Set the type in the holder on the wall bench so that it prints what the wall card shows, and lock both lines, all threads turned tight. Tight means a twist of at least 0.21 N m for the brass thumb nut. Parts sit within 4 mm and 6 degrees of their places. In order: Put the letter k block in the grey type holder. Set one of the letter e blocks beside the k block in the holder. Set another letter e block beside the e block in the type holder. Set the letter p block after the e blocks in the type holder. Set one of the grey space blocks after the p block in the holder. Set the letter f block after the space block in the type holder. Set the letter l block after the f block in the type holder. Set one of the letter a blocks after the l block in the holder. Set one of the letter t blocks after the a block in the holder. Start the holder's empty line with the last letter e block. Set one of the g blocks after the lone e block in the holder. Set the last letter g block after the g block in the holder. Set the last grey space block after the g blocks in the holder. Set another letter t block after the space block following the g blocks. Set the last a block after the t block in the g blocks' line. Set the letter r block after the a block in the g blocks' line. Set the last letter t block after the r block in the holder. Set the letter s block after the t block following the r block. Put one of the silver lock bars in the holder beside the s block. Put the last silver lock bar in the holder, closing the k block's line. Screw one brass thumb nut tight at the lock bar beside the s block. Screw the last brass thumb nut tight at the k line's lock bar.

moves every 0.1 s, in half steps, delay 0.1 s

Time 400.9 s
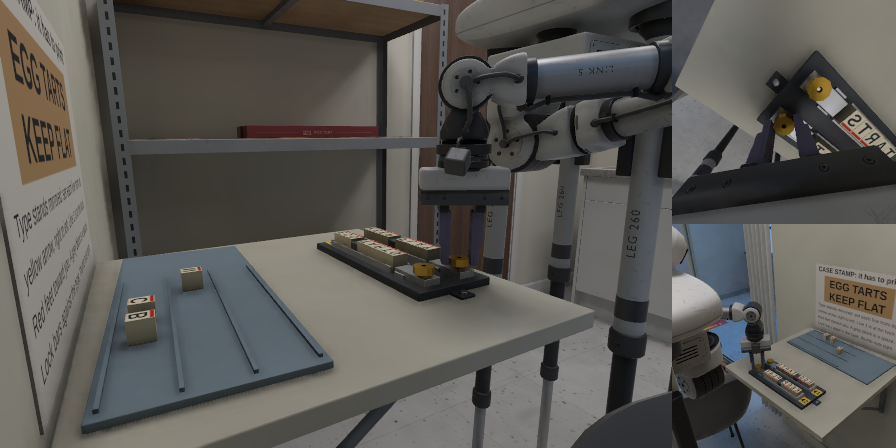C511 R541543387501600500403500525027e628483368

R502500501500626500500
R502500501502624501500
R502500501502624501500
R502500501500626500500
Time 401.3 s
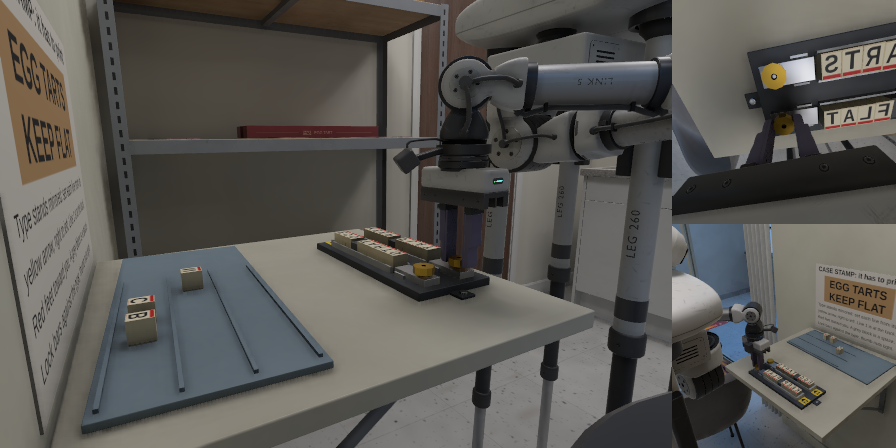C511 R541544387500600500459500591027e628491366

R500500500500626500500
R500500500500626500500e499524496
R502500501500626500500
R502500501500626500500e503488503
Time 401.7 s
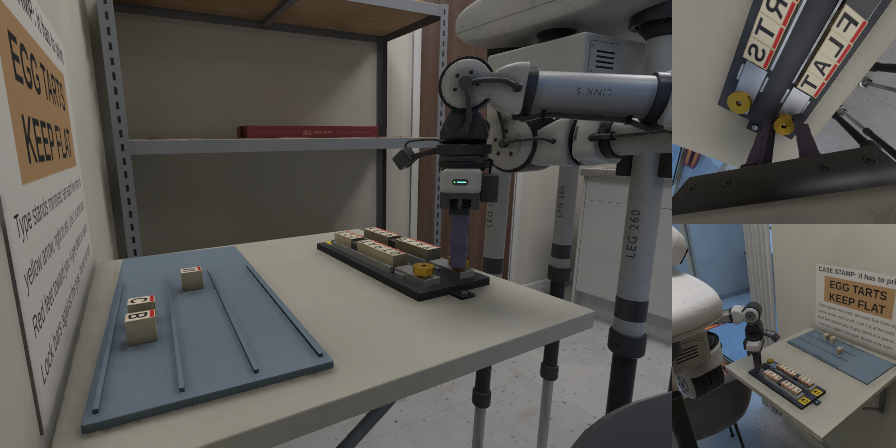C511 R541544387500600500544500590027e627497365

R502500501500626500500
R502500501500626500500
R500500500500626500500e502494501
R500500500500624500500e499484502
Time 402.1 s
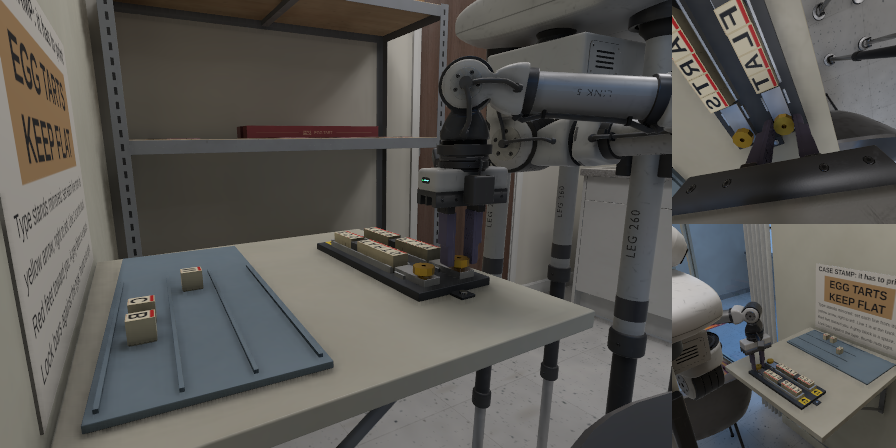C511 R541544387500600500598500522027e627498365

R500500500500624500500
R500500500500626500500e502496501
R502500501500626500500e501488502
R502500501500626500500
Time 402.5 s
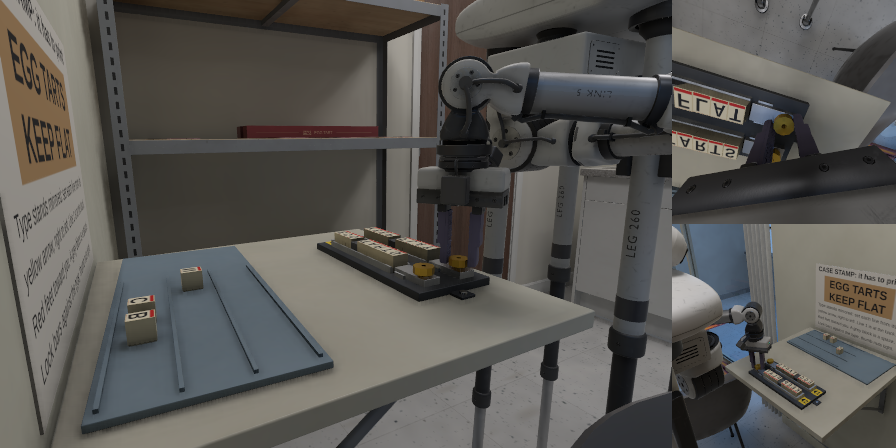C511 R541544387500600501579500438027e627497365

R500500500500622500510
R500500500500606500508
R500500500500584500500
R500500500500548500500
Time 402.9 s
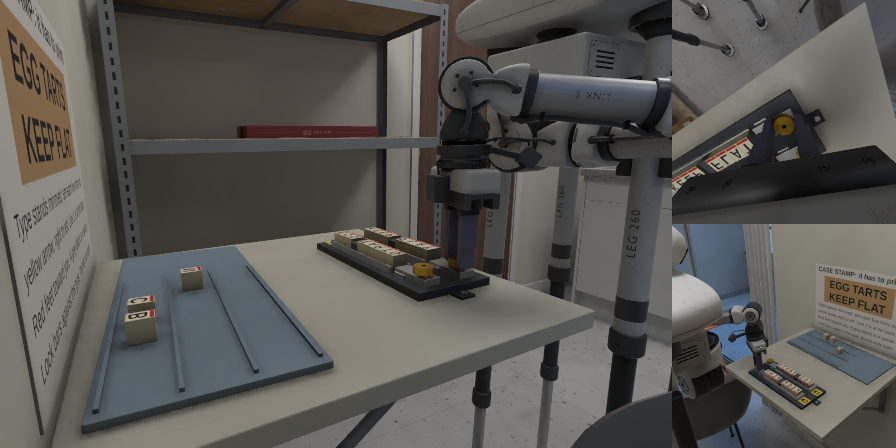C511 R541544387500600500507500400028e626500365

R500500500500518500500
hold
hold
hold
hold
